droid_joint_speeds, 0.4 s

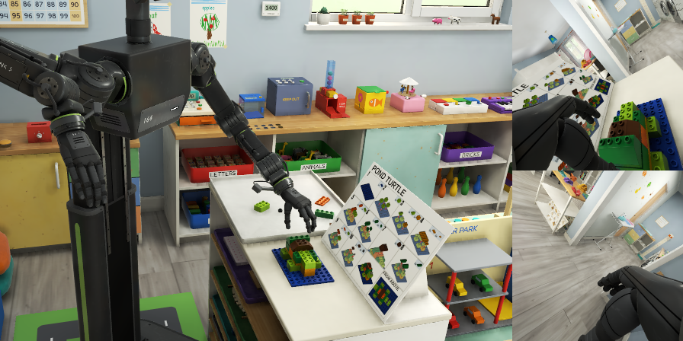R joints 55 139 -60 144 83 -44 46, 277 -442 421, -1 0 -100, 92 -39 -1, 81, tips 13 -10 103, 18 89 104, 3 90 105, -11 90 102, -24 88 86. L joints 3 42 -36 107 5 -36 42, 476 183 103, 26 -11 -96, -93 23 -27, 72, tips 12 3 105, 20 -82 105, 5 -82 105, -8 -34 55, -18 -33 50. Torso joints 837. Base. Camera 1008 -1177 910, -41 82 -40, 88 47 5

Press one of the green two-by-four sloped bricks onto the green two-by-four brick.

[0.00, 0.00, 0.00, 0.00, 0.00, 0.00, 0.00, 0.00, 0.000, 0.000, 0.000, 0.000, 0.000, 0.000, 0.000, 0.000, 0.000, 0.000, 0.000, 0.000, 0.000, 0.000, 0.000, 0.04, 0.07, -0.07, -0.03, 0.05, 0.15, -0.11, 0.11, 0.000, 0.000, 0.000, 0.000, 0.000, 0.000, 0.000, 0.000, 0.000, 0.000, 0.000, 0.000, 0.000, 0.000, 0.000, 0.000, 0.000, 0.000, 0.000]
